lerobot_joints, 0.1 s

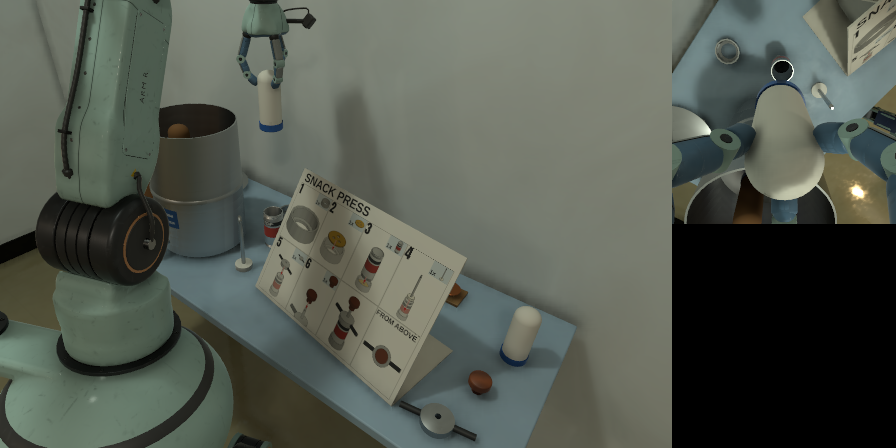R joints 4 13 76 -2 83 -169, 485 -42 433, -3 -4 -100, -97 26 2, 41, tips 0 -28 146, 25 15 146, -25 15 146. Torso joints 245. Base. Camera -447 -391 727, 81 16 -56, 22 -97 4
{"j1.pos": 4.0, "j2.pos": 13.2, "j3.pos": 76.3, "j4.pos": -1.7, "j5.pos": 82.6, "j6.pos": -168.8, "grip.pos": 29, "thumb_x.pos": 0.0, "thumb_y.pos": -28.3, "thumb_z.pos": 145.8, "index_x.pos": 25.0, "index_y.pos": 14.7, "index_z.pos": 146.1, "middle_x.pos": -24.9, "middle_y.pos": 14.7, "middle_z.pos": 146.3, "t1.pos": 244.7, "forward.pos": 0.0, "left.pos": 0.0, "turn_left.pos": 0.0}

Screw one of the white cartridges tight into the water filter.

{"j1.pos": -1.7, "j2.pos": 11.0, "j3.pos": 75.4, "j4.pos": -2.4, "j5.pos": 86.2, "j6.pos": -168.7, "grip.pos": 19, "thumb_x.pos": 0.0, "thumb_y.pos": 0.1, "thumb_z.pos": 131.3, "index_x.pos": -8.8, "index_y.pos": -5.0, "index_z.pos": 123.2, "middle_x.pos": 9.2, "middle_y.pos": -5.0, "middle_z.pos": 123.3, "t1.pos": 244.7, "forward.pos": 0.1, "left.pos": 0.1, "turn_left.pos": 0.0}
